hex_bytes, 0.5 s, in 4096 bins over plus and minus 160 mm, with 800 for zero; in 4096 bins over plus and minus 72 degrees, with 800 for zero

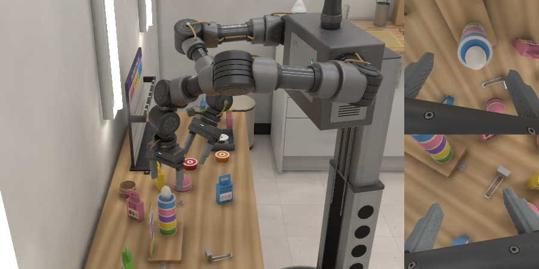R -35 894 1509, -42 83 -38, -67 0 75, 77. L -114 875 1332, 0 100 0, -78 0 62, 92. Camera 1089, 0 47 88, 100 1 0

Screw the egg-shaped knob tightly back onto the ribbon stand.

8008008008008008004DB88849B637801802626003
